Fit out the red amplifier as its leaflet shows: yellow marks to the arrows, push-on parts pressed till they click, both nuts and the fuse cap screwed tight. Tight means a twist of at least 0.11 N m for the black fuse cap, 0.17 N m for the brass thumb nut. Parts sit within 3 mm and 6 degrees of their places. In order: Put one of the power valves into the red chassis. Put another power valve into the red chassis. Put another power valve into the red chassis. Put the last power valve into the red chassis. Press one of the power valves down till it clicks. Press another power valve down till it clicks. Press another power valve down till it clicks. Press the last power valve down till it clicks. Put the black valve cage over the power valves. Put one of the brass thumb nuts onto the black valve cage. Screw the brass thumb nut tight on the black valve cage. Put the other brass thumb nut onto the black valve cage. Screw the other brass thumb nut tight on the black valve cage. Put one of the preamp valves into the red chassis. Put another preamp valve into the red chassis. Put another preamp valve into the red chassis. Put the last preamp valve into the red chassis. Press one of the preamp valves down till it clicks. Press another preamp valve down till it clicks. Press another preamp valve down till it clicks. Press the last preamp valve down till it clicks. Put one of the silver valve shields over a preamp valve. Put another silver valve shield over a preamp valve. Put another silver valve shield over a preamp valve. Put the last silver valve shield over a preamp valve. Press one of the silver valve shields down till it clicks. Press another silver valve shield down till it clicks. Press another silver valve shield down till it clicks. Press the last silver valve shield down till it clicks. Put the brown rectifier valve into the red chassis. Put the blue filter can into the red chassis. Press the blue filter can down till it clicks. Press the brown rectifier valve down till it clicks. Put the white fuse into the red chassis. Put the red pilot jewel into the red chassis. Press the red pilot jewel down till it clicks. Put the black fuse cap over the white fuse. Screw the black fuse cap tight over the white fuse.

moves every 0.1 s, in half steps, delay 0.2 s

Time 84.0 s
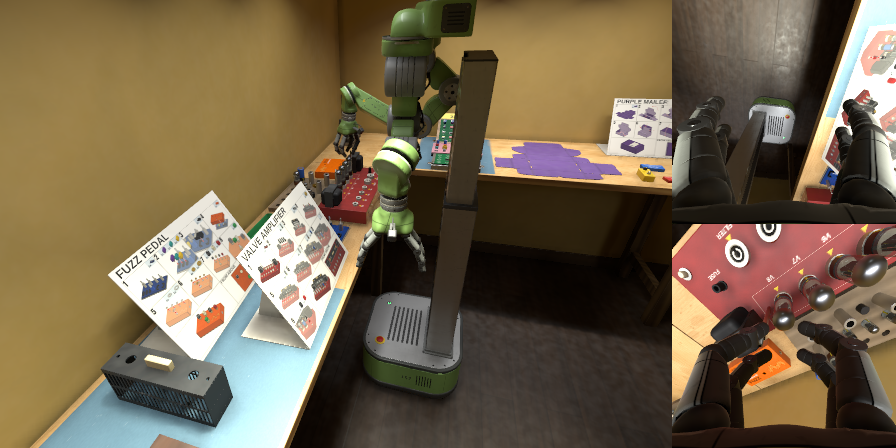C531 R503631630490599509426499433028t518478647i518522647m482522647r482478647e579597607 L525627421500600500402500518126t518574647i518426647m482426647r482574647e541586493

Rt500505500i500494500m500495500r500505500
Rt500505500i500494500m500495500r500505500
Rt500505500i500494500m500495500r500505500
Rt500505500i500494500m500495500r500505500
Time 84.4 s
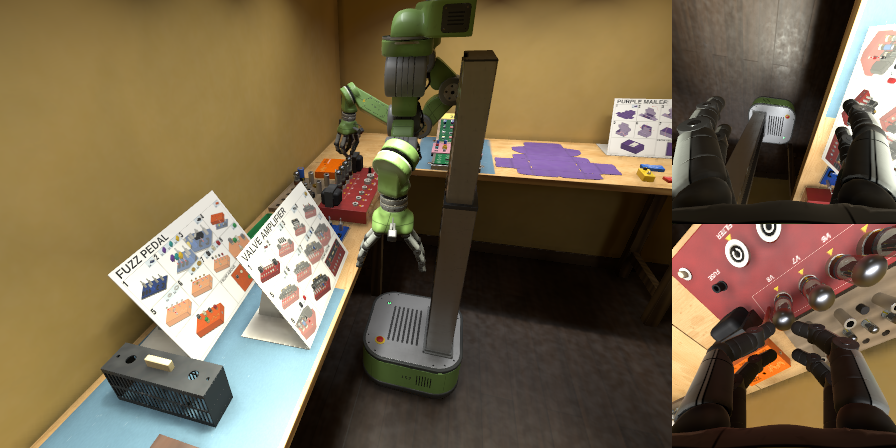C531 R503631630490599509426499433015t518484647i518515647m482516647r482484647e579597607 L525627421500600500402500518126t518574647i518426647m482426647r482574647e541586493

Rt500505500i500494500m500495500r500505500
Rt500505500i500494500m500495500r500506500
Rt500505500i500495500m500495500r500506500
Rt500505500m500495500r500506500
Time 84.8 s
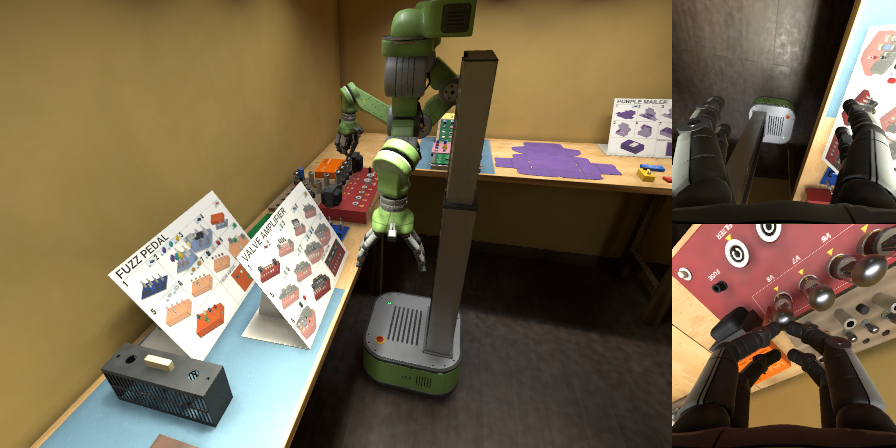C531 R503631630490599509426499433003t518490647i518509647m482511647r482489647e579597607 L525627421500600500402500518126t518574647i518426647m482426647r482574647e541586493

R502490496501500497500t500503499i500495498m500496499r500504499
R506474487501500494500t500507497i500489495m500491496r500509496
R512470478497508492500t500505498i500492497m500493497r500506497
R519482471492522491500
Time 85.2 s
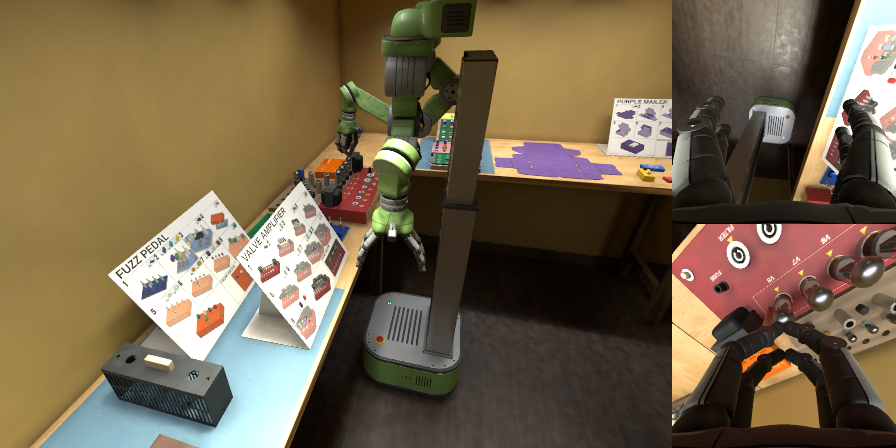C531 R504630630492599509426500433000t518493647i518506647m482507647r482494647e578597607 L525627421500600500402500518126t518574647i518426647m482426647r482574647e541586493

R522504474487526491500i500493497
R518526484486520493500
R513536494488510496500t500504498i500493497m500495498
R504534500
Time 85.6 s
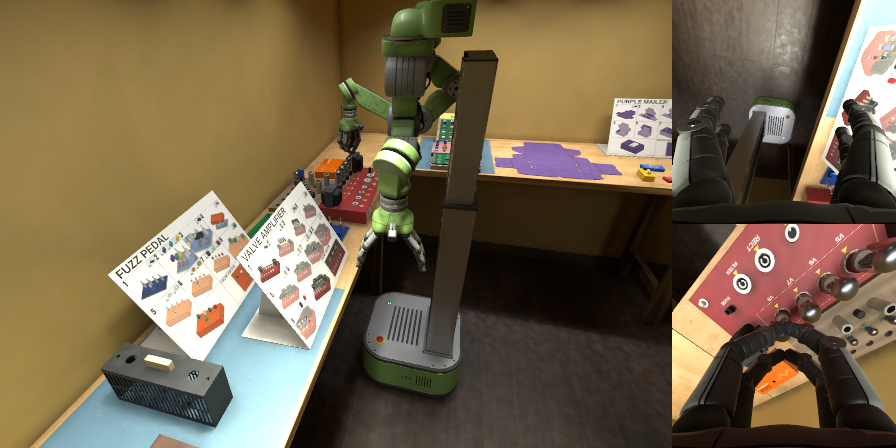C531 R507628624498600504417501444000t518494647i518506647m482506647r482494647e579592607 L525627421500600500402500518126t518574647i518426647m482426647r482574647e541586494

R501528502i500494497
R501526502t500504498
R503532501499500498500r500504498
R506540501t500503498
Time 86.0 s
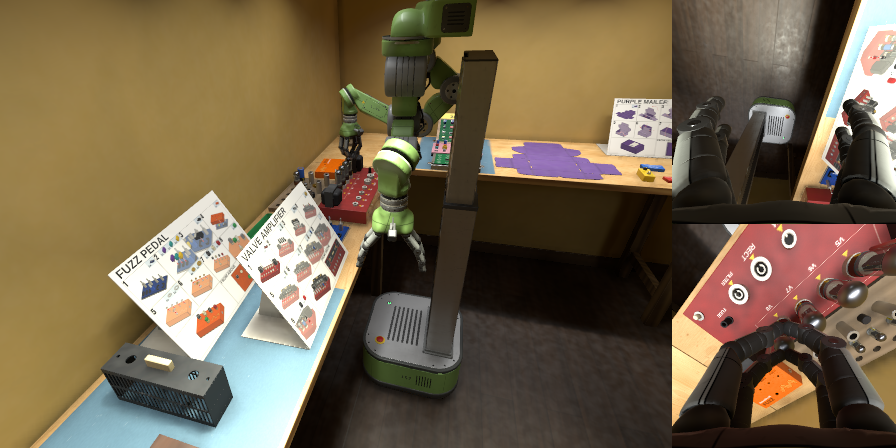C531 R508633624499600501416499446000t518494647i518506647m482507646r482495646e579596607 L525627421500600500402500518126t518574647i518426647m482426647r482574647e541586493

R504542502
Ri500495497
Rm500496500
hold
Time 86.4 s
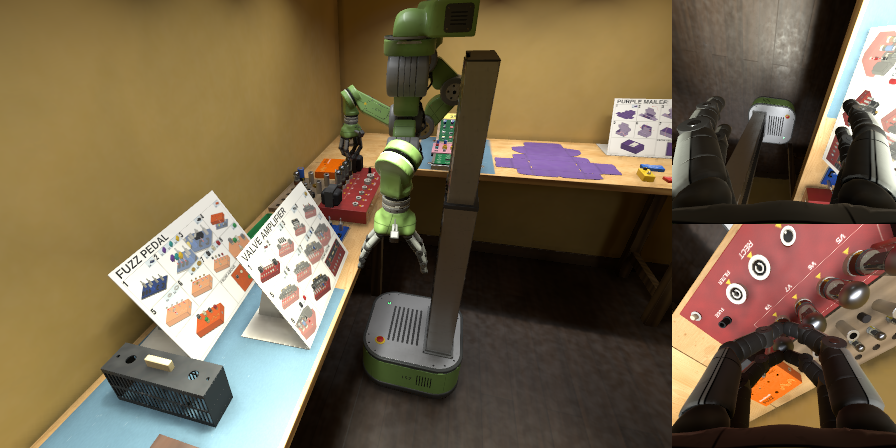C531 R508634623497600502416498446000t518493647i518506647m482506645r482493644e580598607 L526627420499600500402499519126t518574647i518426647m482426647r482574647e541586494

Ri500495498
R502526503
R502506503
R501488497496494493500t500503498i500495498
R496474483497484495500
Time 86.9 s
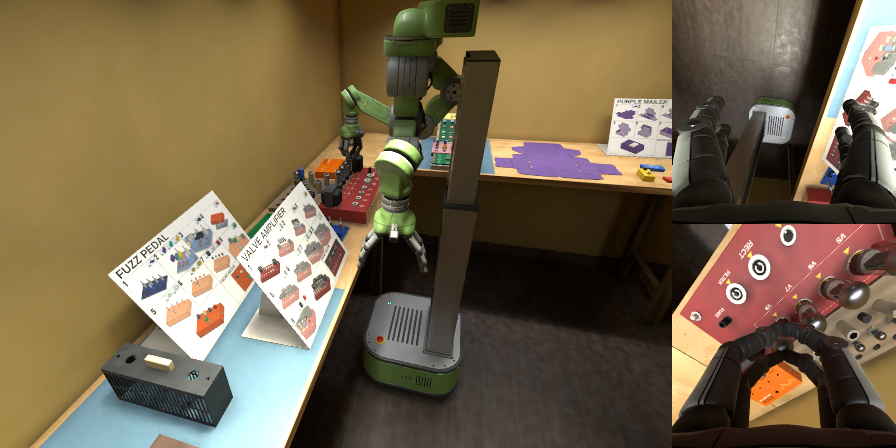C531 R508634623497600502416499446000t518493646i518506647m482506644r482493644e579598607 L526627421499600500402499519126t518574647i518426647m482426647r482574647e541586494

R493472464497468499500
R490484444497452499500t500502499
R491502446500454500500
R494520468500470500500
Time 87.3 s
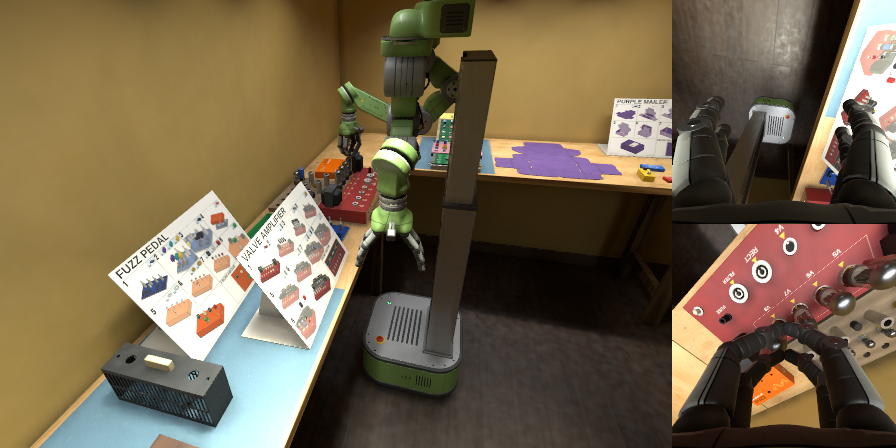C531 R507630620500600501422500437000t518493646i518506647m482506646r482494646e579593607 L525626421500600500402500518126t518574647i518426647m482426647r482574647e541586493

R498530489i500496498
R500530500
R499528503
R504538502
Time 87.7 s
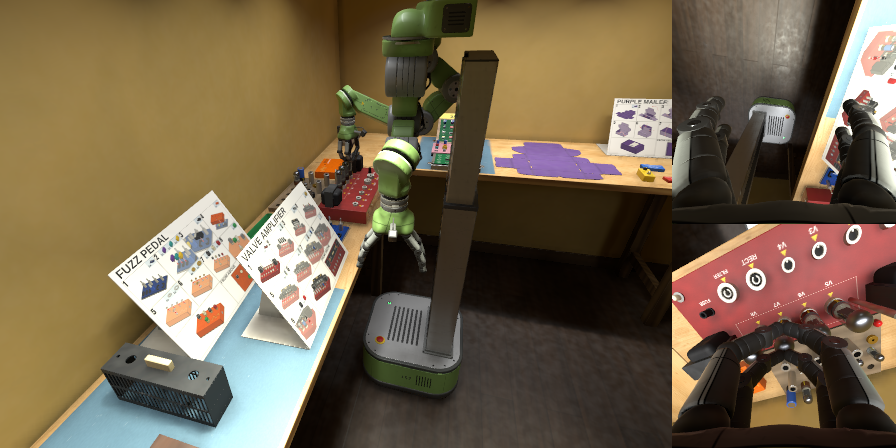C531 R506633612500600501439501421000t518493646i518506646m482506646r482494646e578595608 L525627421500600500402500518126t518574647i518426647m482426647r482574647e541586493

R505540504498500497500
R503540505
hold
hold
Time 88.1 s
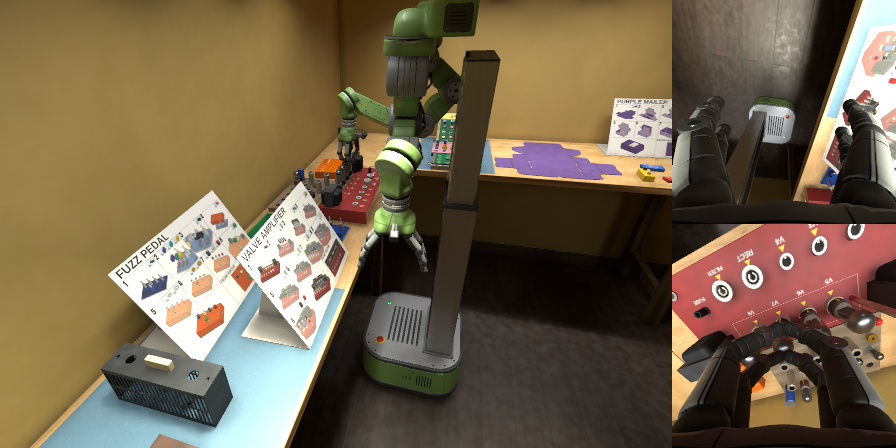C531 R505634612497600502439499421000t518493646i518506646m482506645r482493644e579597608 L526627421499600500402499519126t518574647i518426647m482426647r482574647e541586494

R502516503
R502496503496496491500
R497482492496482493500
R493472478498466497500
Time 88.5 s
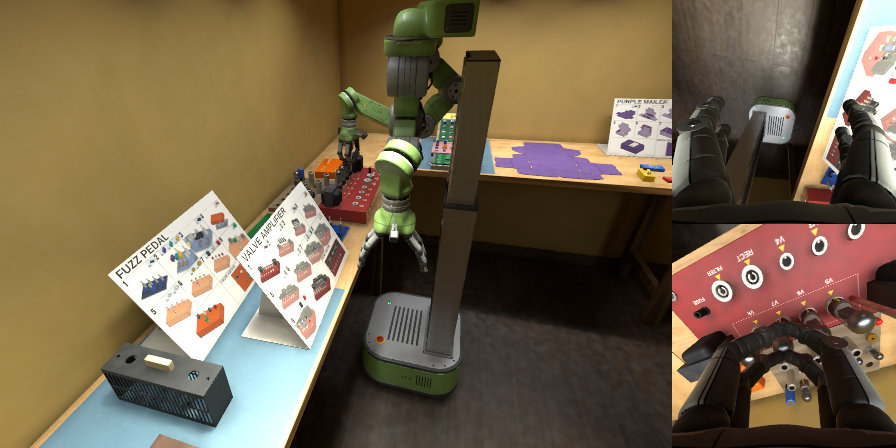C531 R506634612496600502439499421000t518493646i518506646m482506644r482493644e579597608 L526627421499600500402499519126t518574647i518426647m482426647r482574647e541586494

R490476459499442498500m500496498
R491492449500426500500
R492512462500444500500
R495526482498472501500
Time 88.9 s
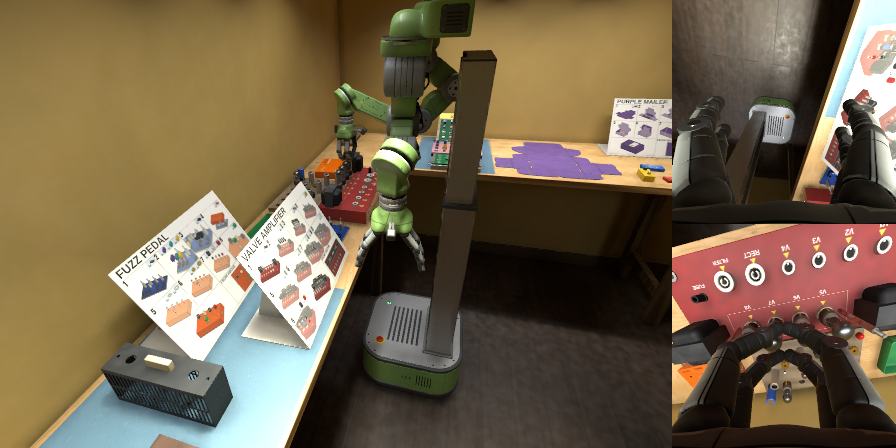C531 R504630609500600500454500411000t518493646i518506646m482506646r482494646e577592608 L525626421500600500402500518126t518574647i518426647m482426647r482574647e541586494

R498530497498490501500
R499530503
R504534502499500498500r500503499
R505540504t500502499
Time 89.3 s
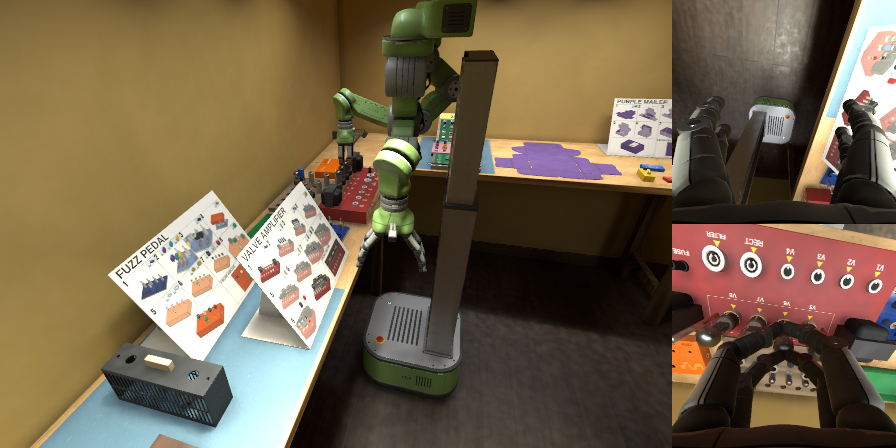C531 R503633602500600500486500401000t518493646i518506646m482507646r482494646e576593608 L525627421500600500402500518126t518574647i518426647m482426647r482574647e541586493

R505540504m500497500
Ri500497498
Rr500502502
Rm500498501
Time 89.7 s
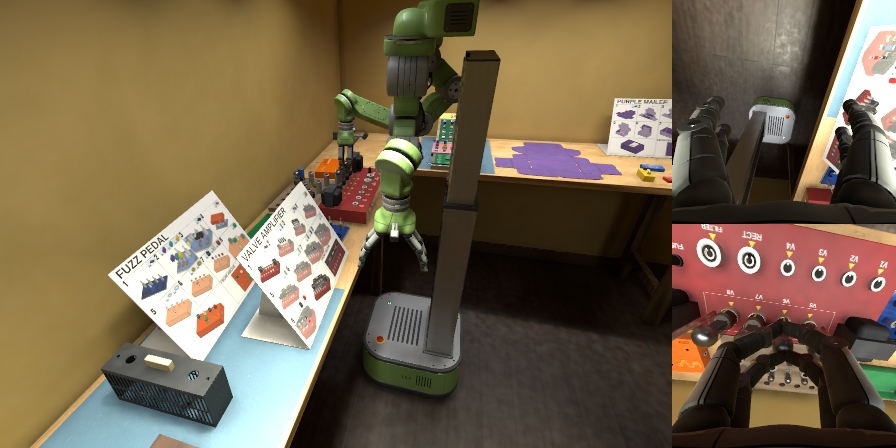C531 R502634601496600500487500401000t518493646i518506646m482506644r482495643e576595608 L526627421499600500402499519126t518574647i518426647m482426647r482574647e541586494

R503534505
R503516505m500499501r500501502
R502494503499498491500
R497480492500484493500
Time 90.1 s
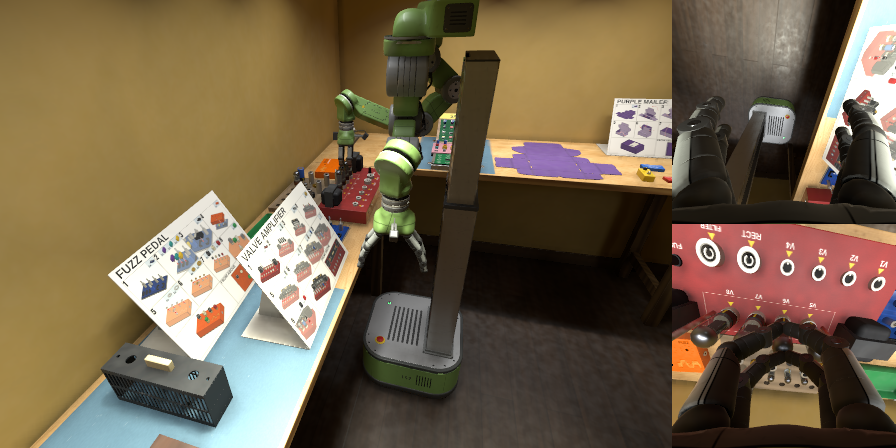C531 R502634601496600500487500401000t518493646i518506646m482506643r482495643e576596608 L526627421499600500402499519126t518574647i518426647m482426647r482574647e541586494

R491470479501464497500
R487478461499440498500
R483494451499428498500r500502499
R486512464500444500500m500497499
